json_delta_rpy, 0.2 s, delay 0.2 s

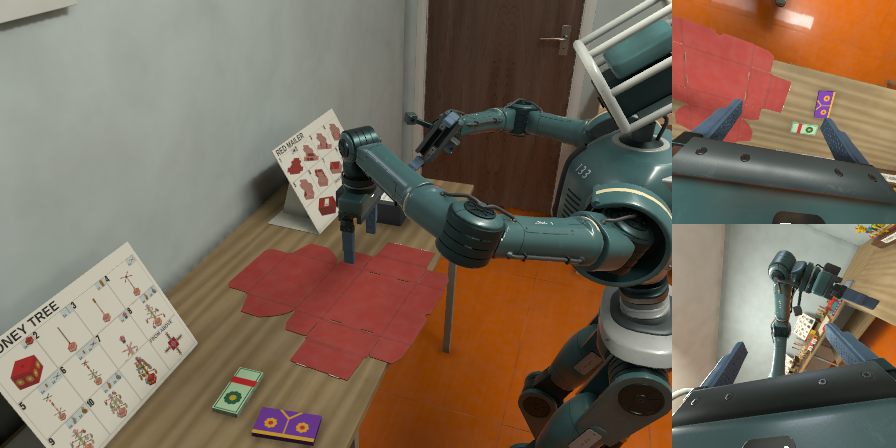R 427 59 1267, -4 98 17, 53 16 -83, 110. L 507 264 1129, 0 0 -100, 0 100 0, 110. Base. Camera 129 1234 1763, 35 -79 -49, -92 -39 -3

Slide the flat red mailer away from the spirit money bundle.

{"right": {"position": {"x": 41.6, "y": -20.6, "z": -20.0}, "rotation": {"roll": 7.1, "pitch": 31.3, "yaw": -3.4}}}
